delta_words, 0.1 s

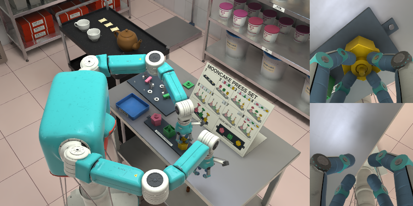R 199 1236 812, -1 100 0, -92 -1 -39, 27, tips 0 -20 123, 20 0 123, 0 20 123, -20 0 123. L 132 1270 1020, 3 100 -2, 74 -4 -68, 23, tips 0 18 123, 18 0 122, 0 -18 121, -18 0 122. Base. Camera 1339, 0 71 71, 100 1 0

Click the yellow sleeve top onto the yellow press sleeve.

R right 0 open 1t500500500i500500500m500500500r500500500 L up 16 away 1 open 6t500504500i504500500m500496500r496500500 B500500500
